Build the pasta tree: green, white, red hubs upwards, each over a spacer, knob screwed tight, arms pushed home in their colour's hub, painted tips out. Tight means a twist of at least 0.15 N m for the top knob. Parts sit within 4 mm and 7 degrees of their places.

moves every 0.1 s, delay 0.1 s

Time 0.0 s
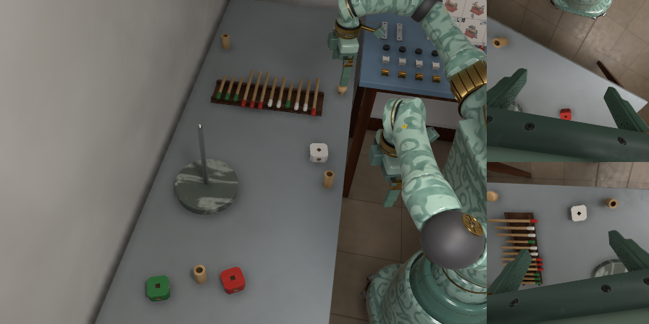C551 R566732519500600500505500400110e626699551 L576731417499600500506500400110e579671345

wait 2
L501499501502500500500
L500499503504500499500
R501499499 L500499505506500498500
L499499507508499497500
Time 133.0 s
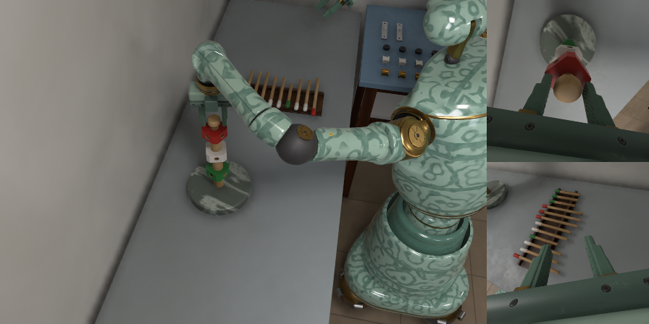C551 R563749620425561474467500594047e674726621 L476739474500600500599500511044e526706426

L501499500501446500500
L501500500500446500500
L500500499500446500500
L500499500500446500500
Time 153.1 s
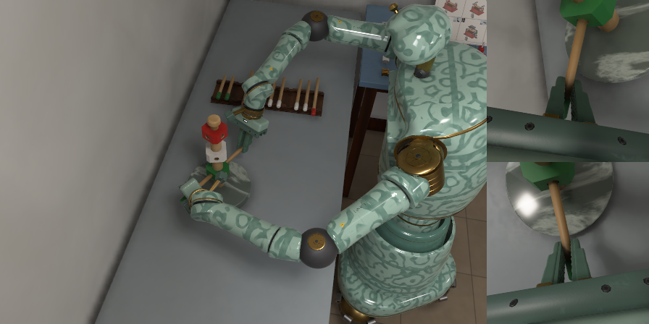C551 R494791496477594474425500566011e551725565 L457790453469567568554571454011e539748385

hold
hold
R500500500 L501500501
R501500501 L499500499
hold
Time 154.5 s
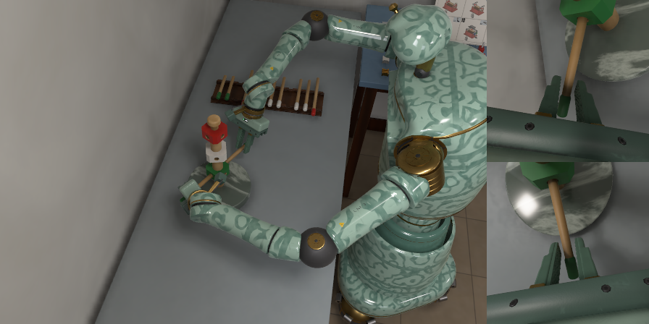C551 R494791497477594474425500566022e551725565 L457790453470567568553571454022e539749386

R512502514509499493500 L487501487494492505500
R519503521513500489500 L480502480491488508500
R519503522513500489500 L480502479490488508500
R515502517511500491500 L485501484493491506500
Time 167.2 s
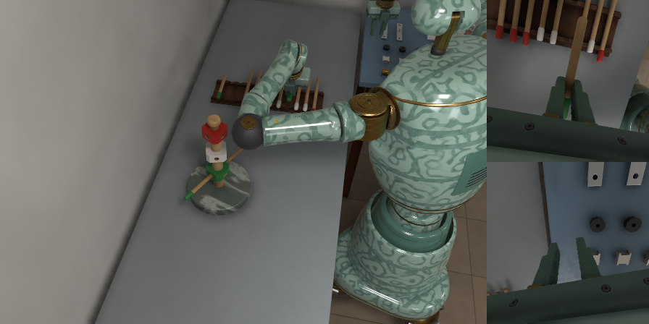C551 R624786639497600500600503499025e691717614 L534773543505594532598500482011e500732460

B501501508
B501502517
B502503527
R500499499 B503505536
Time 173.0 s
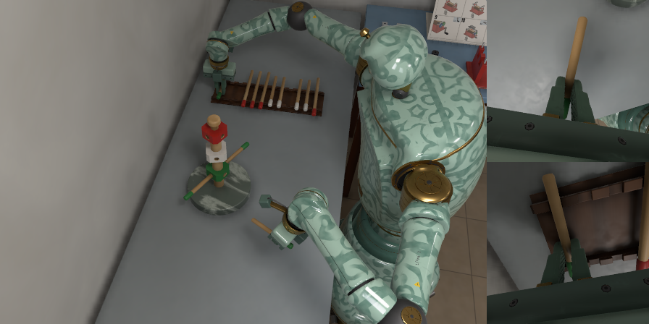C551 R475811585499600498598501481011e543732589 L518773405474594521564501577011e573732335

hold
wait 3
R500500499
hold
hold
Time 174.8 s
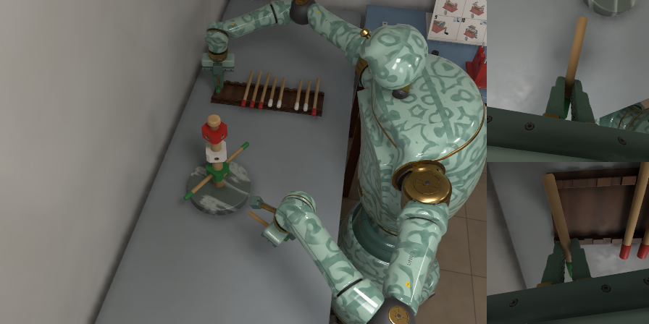C551 R473799580496600496600505505011e544727590 L515777414483592536563482576011e568736338

R491497468497457509500 L493509527514499490500
R491497468498457510500 L492509528514499490500
R492497468498457512500 L492509527514500490500
R491497468499457513500 L493508526514500490500
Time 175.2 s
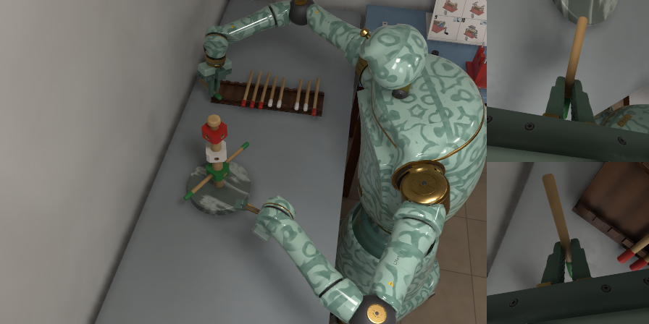C551 R468797566488598487575517564011e543727589 L512781426497584555557457570011e561743342

R491497469501458513500e495498495 L493508527514500490500
R492497468501458514500 L492508527514501489500
R492497468502459516500 L493508526513501489500
R491497468503459517500 L493508526512501489500
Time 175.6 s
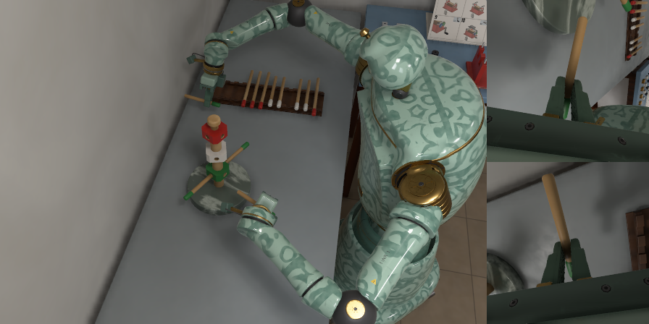C551 R464796551480595477516526595011e541727587 L508785438511570571549434557011e554752349

R491496468504459517500 L492507524511501490500
R492496469504460518500 L492506522510501491500
R492497469505461519500 L493504518507501493500
R492496468506461521500 L493503515505500495500
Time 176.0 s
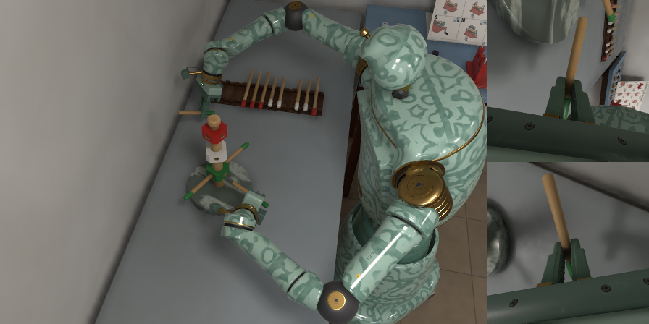C551 R460795537473591469451515586011e538729584 L504789449523554581538418544011e548760359

R492496468507462522500 L493502511503500497500
R491496469508462522500 L495501507502500499500
R492497470509463523500e491502490 L497499504
R492496469509464524500 L498499502
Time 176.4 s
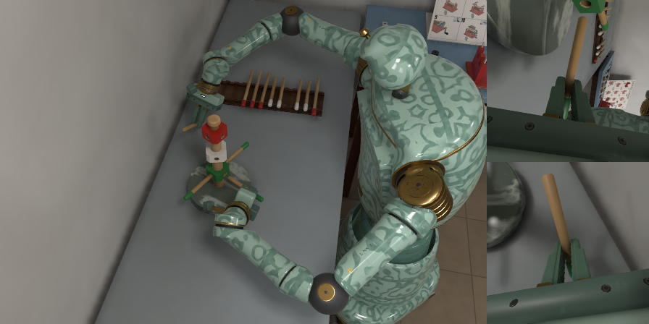C551 R455793523465585460411483542011e535732581 L501790454526548584533414539011e545763364

R492495469510465525500
R492496468511465525500
R492496468512466526500
R493496470512469526500
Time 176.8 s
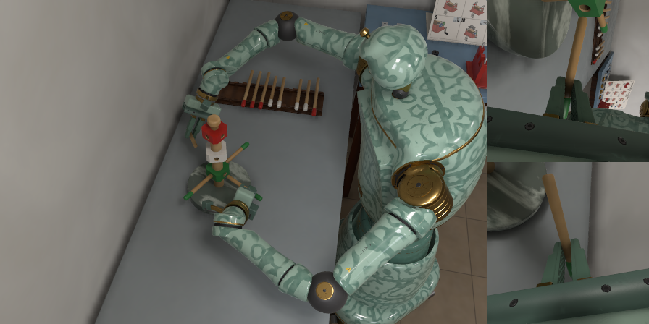C551 R451792509459578453416447486011e531733576 L501790455526548584533414539011e544763365

R497496473510475522500
R502497477507482516500
R505499485504490509500
R506499492501496503500
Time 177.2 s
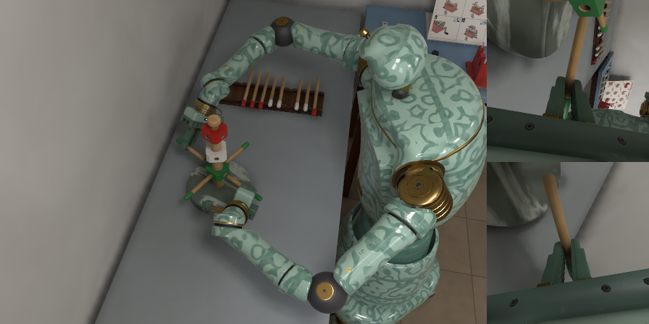C551 R449791497453571447450430449011e528735571 L501790455526548584533414539011e544763365

R504499497500499501500
hold
hold
hold
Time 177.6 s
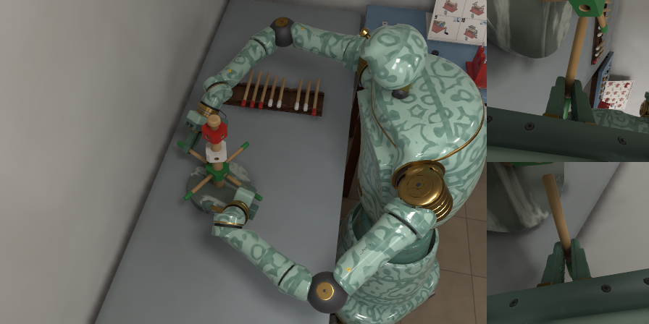C551 R451791495453570447454429447011e528735571 L501790455526548584533414539011e544763365

hold
hold
L501500499
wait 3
R502499499 L500499502
R503499497 L498499503
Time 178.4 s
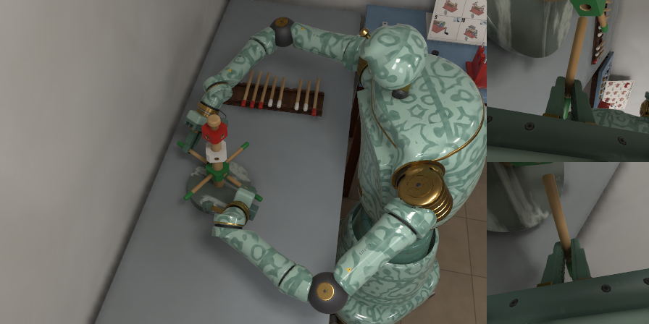C551 R451791495453570447454429447011e528735571 L501790455526548584533414539011e544763365

R505499496 L496499504
R506499495 L496500505
R506499495 L496500505
R506499495 L495499504
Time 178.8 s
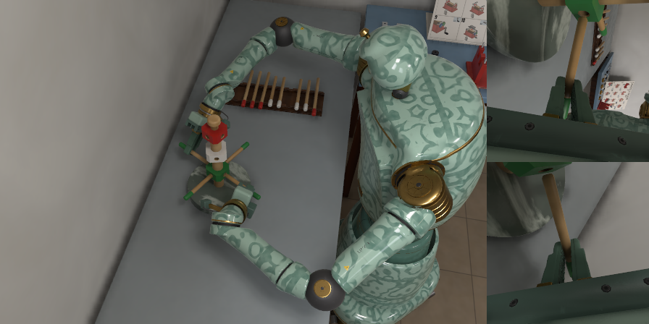C551 R453791493453570447454429447011e528734571 L499790456526548584533414539011e543763367

R505499497 L497499503
R504499497 L498499501
L499499501
hold
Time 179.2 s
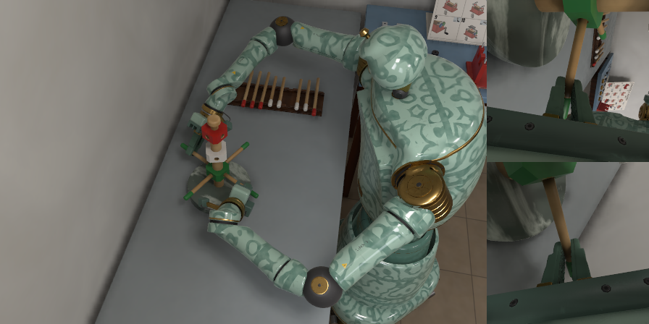C551 R454790492452570447454429447011e528734572 L498790457526548584533414539011e542763368

hold
R501500498 L501499500
R499500500 L502499499
R499499501
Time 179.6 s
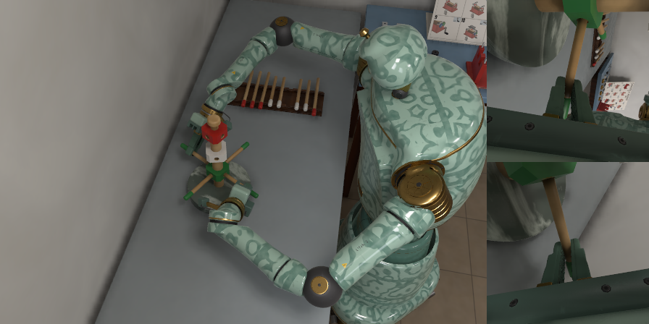C551 R454791492453570446454429447011e528734571 L498790457526548584533414539011e542763368

L502499499500500500500
hold
R499499501500500500500
hold
hold
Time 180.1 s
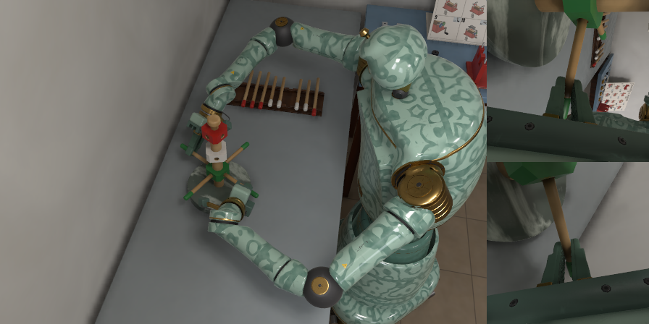C551 R454791492454570446454429447011e528735571 L498790457525548584533414539011e542763368

R499499502500501501511 L502499498500500500511
hold
R500499501500500500500
hold
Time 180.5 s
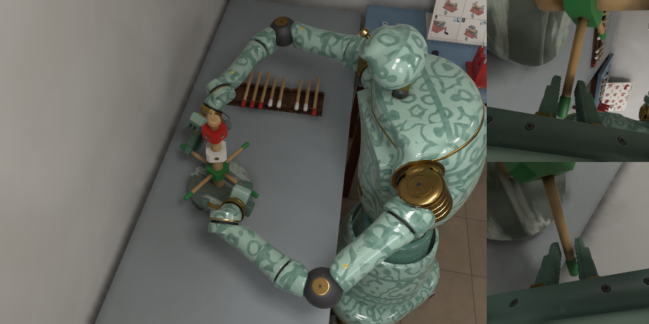C551 R453791492453570446454429447022e528735571 L498790457525548584533414539022e542763367

L502500500500501500500
R496500504 L506500497499504498500
R490500508 L512500492497508497500
R482501513499499499500 L520501487495513495500
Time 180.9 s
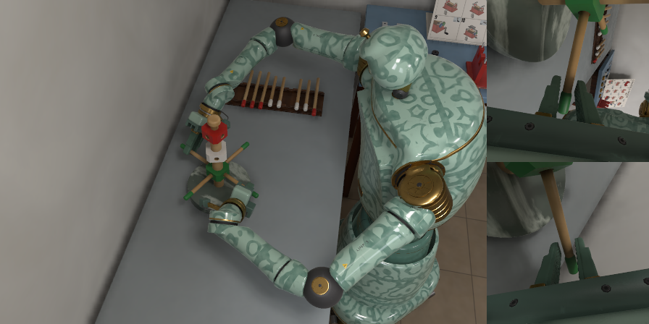C551 R452791494453570446454429447022e528735571 L500790456530548582533414539022e542762368

R477501518499498498500 L525502483494516493500
R480500516 L522501485495514493500
R487500510499499500500 L516500489497510495500
R494500505 L509500494498505498500
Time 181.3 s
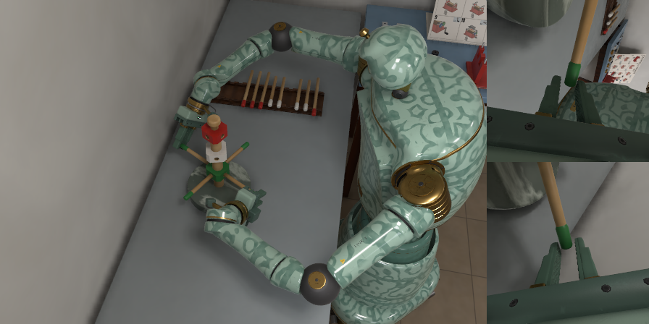C551 R443791500456570445454429447022e527738569 L509791450550550570533414538022e540758368

R499500502500500500479 L503499498499502500479
L501499500
R500499500
R500499500
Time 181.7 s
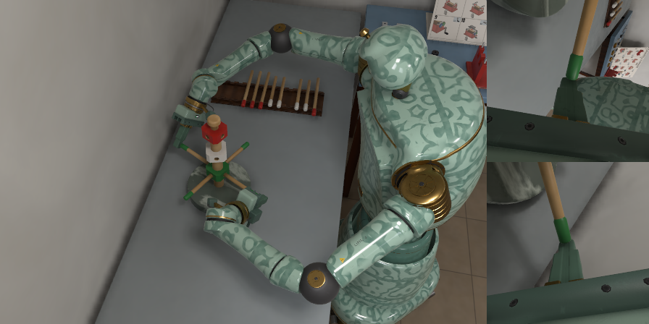C551 R442792501456570444454429447000e526739568 L511791449553551568533414538000e539757368

R501499500
R504499497 L498500502
R506499495 L496500504
R507500494 L495499505
R510500491 L495499505
